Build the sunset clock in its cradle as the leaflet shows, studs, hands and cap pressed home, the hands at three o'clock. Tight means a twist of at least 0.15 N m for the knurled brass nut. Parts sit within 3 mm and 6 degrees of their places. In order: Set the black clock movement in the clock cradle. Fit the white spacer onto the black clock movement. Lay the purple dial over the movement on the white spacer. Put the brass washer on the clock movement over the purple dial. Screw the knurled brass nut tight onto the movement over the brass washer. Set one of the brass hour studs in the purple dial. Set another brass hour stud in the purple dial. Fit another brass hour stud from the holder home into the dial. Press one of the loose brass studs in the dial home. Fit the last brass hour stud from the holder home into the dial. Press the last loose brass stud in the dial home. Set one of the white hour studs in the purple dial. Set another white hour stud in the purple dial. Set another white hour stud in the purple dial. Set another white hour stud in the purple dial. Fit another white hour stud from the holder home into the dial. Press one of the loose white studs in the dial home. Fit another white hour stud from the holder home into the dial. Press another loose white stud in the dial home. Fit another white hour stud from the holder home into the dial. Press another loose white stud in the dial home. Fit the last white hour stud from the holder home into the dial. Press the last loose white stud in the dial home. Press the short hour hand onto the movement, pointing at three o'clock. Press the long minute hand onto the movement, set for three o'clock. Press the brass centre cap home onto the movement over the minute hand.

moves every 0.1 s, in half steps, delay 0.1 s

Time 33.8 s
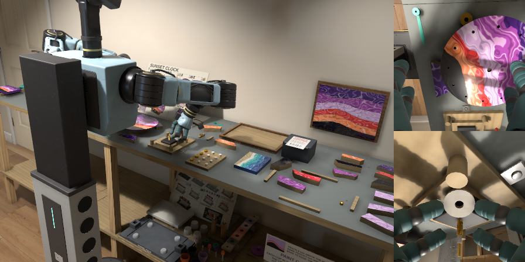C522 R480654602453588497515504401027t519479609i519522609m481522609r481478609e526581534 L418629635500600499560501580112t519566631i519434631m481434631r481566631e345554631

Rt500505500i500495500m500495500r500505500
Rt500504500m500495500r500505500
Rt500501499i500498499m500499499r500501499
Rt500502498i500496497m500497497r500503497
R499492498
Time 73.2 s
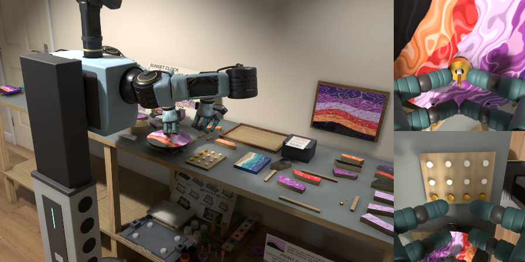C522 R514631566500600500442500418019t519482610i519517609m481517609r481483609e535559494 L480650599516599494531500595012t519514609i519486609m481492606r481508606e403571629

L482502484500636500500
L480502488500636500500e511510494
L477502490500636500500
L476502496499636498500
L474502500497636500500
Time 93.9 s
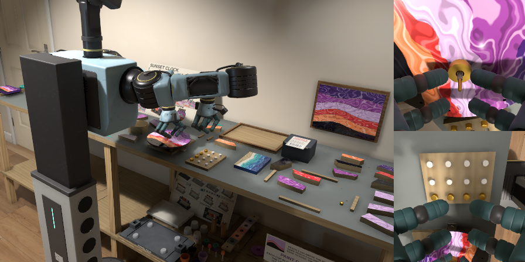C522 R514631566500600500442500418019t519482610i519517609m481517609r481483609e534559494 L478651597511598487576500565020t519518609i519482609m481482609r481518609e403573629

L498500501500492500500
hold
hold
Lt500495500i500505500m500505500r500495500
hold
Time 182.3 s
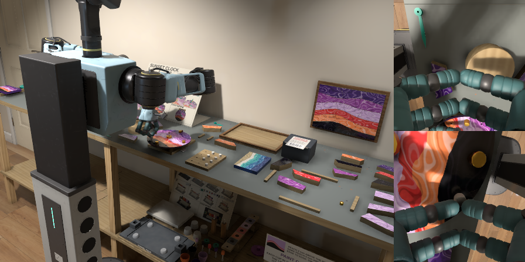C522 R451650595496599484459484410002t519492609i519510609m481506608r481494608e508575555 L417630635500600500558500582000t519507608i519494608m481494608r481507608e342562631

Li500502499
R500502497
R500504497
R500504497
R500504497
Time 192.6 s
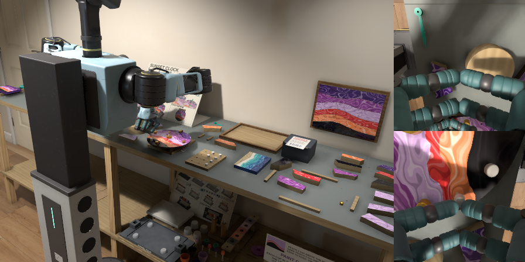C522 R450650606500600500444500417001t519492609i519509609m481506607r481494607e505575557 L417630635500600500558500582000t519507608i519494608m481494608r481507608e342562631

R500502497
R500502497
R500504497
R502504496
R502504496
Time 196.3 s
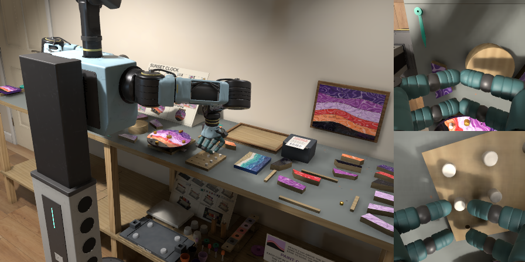C522 R521660581500600500424500435014t519485609i519515610m481514609r481485609e534574511 L418630635500600500558500582000t519507608i519494608m481494608r481507608e342562631

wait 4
R497498500
hold
hold
hold
R499500498t500505500i500495499m500496500r500505500
hold
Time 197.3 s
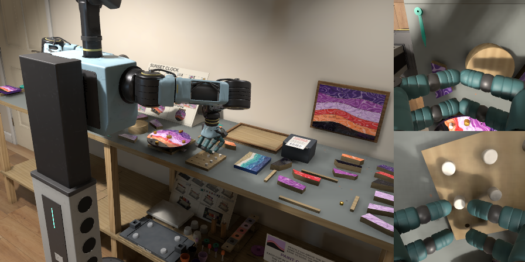C522 R521659581500600500424500435014t519485609i519515610m481514609r481486609e534574512 L418630635500600500558500582000t519507608i519494608m481494608r481507608e342562631

Rt500505500i500495500m500495501
Rt500505500i500495500m500495500r500505500
Rt500501500i500500501m500495500r500505500
Rt500499500i500501500m500495500
Rt500501499i500499499m500500499r500500499
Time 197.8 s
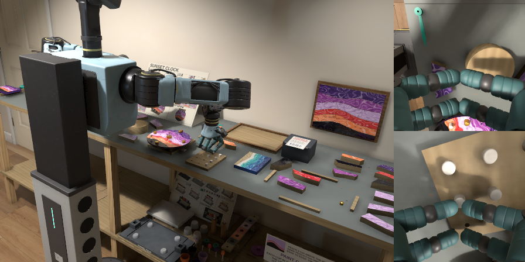C522 R521659581500600500424500435003t519491609i519510609m481507609r481493609e534574512 L417630635500600500558500582000t519507608i519494608m481494608r481507608e342562631

Rt500503499i500496498m500498498r500502498
R499498498t500504498i500495497m500498497r500502497
R498492497t500503499
R498482497t500503498m500497498r500503498
R496466501i500495497
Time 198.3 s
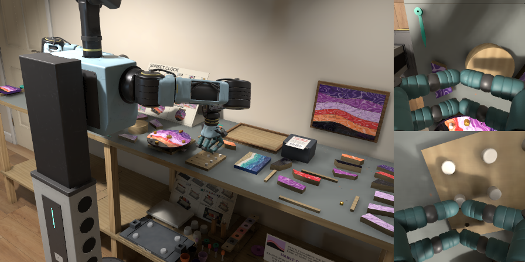C522 R520659581500600500424500435002t519492609i519510609m481507608r481494607e534574511 L418630635500600500558500582000t519507608i519494608m481494608r481507608e342562631

R488450507t500504498i500494497m500496498r500504498
R463442524500498500500
R437442542500494500500t500504497i500493496m500496497r500504497
R415456560500490500500
R401472568500486500500e473490592
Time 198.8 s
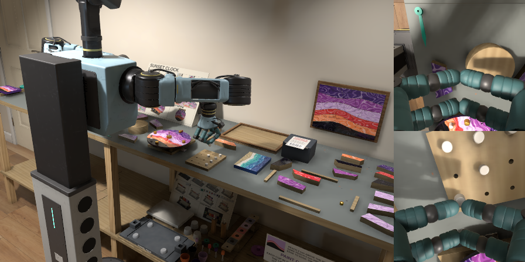C522 R513648586500600500425500433001t519492609i519510610m481506608r481494607e533570517 L418630634500600500558500582000t519507608i519494608m481494608r481507608e342562631

R396486572500486500500
R395492573501486502500
R395494573501486502500
R395496570501486502500
R395496570501486502500
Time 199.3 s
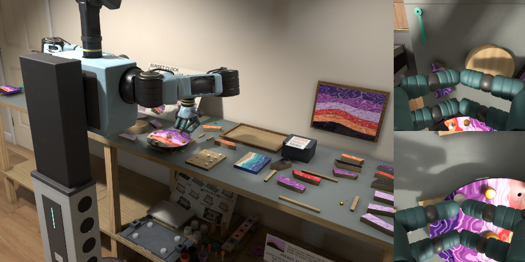C522 R490645603500600499433500426001t519492608i519510610m481506607r481494607e523571539 L417630635500600500558500582000t519507608i519494608m481494608r481507608e342563631

R395496570501486502500i500492494m500496497
R396498572503484500500
R401500568503484500500
R420508553
R443512537
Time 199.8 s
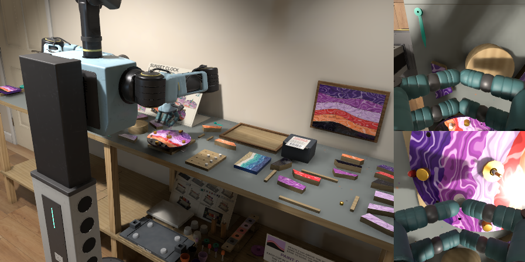C522 R467645619500600499442499418001t519492608i519510610m481506607r481494607e506573557 L417630635500600500558500582000t519507608i519494608m481494608r481507608e342563631

R471510521
hold
hold
R500500497
hold
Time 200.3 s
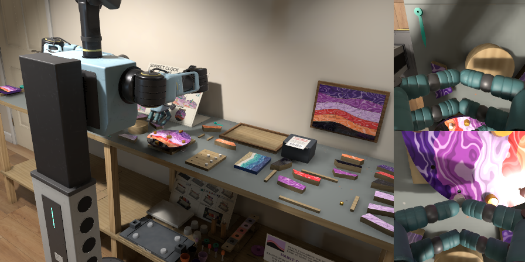C522 R462647623500600500443500418001t519492608i519510610m481506607r481494607e502575559 L417630635500600500558500582000t519507608i519494608m481494608r481507608e342563631

hold
hold
R502498496t500503499i500491493
R503498495
hold
hold
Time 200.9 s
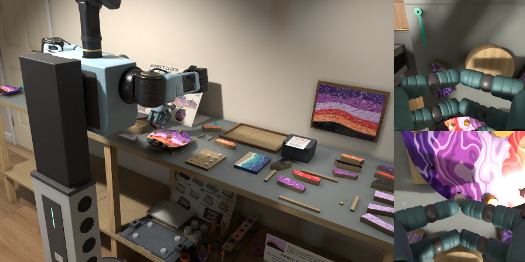C522 R462647622500600500443500418001t519491610i519509609m481506607r481494607e502575559 L417630635500600500558500582000t519507608i519494608m481494608r481507608e342563631

hold
R500500497
R499504498501498494500t500505496i500494496
R499508498503498490500
R499512498504500489500
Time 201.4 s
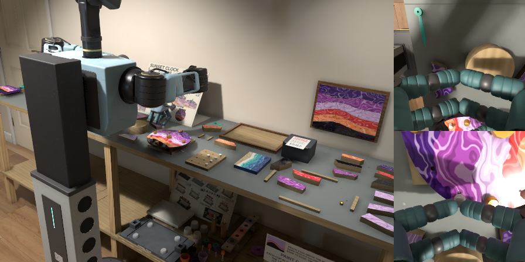C522 R462647623502600500443502418001t519491610i519508608m481506607r481494607e501575560 L417630635500600500558500582000t519507608i519494608m481494608r481507608e342563631

R500512497504500492500
R500512497
R500510497
R500506497502500499500
R500504497
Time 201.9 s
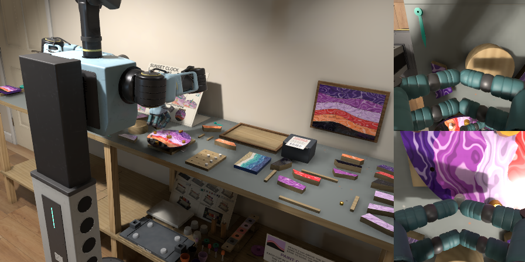C522 R462650623506600502443505418001t519491610i519508608m481506607r481494607e500575560 L417630635500600500558500582000t519507608i519494608m481494608r481507608e342563631

hold
R500502497
hold
R500502497t500506495i500495497
R500502497
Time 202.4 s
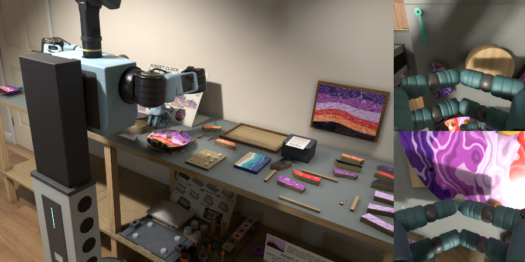C522 R462651623506600502444506418001t519491610i519509609m481506607r481494607e500576560 L417630635500600500558500582000t519507608i519494608m481494608r481507608e342563631

R500504497
R500504497
hold
R500502497
hold
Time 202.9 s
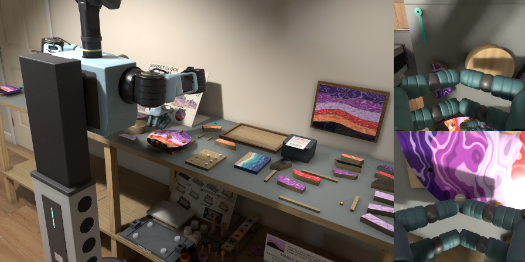C522 R462652623506600502444506418001t519492609i519510610m481506607r481494607e500576560 L417630635500600500558500582000t519507608i519494608m481494608r481507608e342563631

hold
R500498497t500504497m500496498r500504498
Rt500502499i500497498m500498499r500501499
Rt500499500i500501500m500501500r500499500
R502494496t500497500i500503500m500503500r500497500
R503478495t500495500i500505500m500505500r500495500
R511460489t500494500i500505500m500507500r500494500
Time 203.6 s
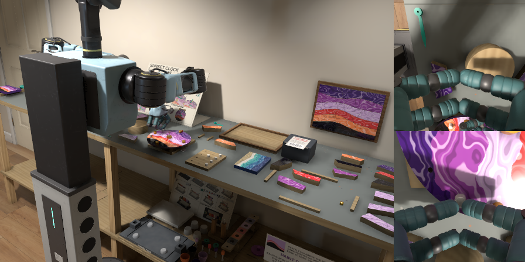C522 R462651623506600502444506418005t519490609i519511610m481508608r481492608e500575560 L417630635500600500558500582000t519507608i519494608m481494608r481507608e342563631

R532452467m500506501r500494501
R557456443498500501500
R577470424498500504500t500499500e584468436
R587484416e586476425
R590494411498500504500
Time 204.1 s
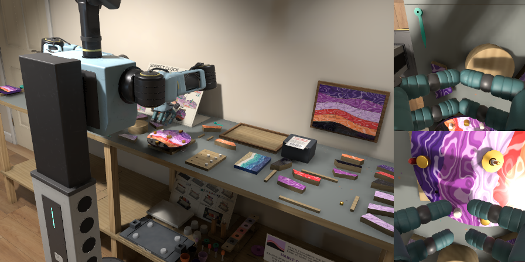C522 R472643613505600503444505418014t519485609i519515610m481514609r481486608e515569549 L417630635500600500558500582000t519507608i519494608m481494608r481507608e342562631

R590500411497500502500
R590502411495500504500
R590502411
R590502411497502502500i500500499m500501500
R590502411497502502500
